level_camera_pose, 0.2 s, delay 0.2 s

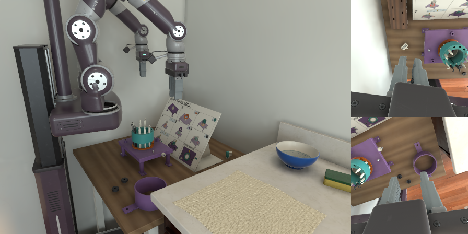R 3 205 871, 0 100 1, 39 1 -92, 36. L -176 194 1304, 1 100 1, 38 1 -92, 12. Base. Camera 599, 0 32 95, 100 -1 0
R501551468500600501539501408036 L456548576501600501538501408012 B500500500

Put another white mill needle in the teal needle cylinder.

R502551469499600500539500408036 L457549578501600501538500408012
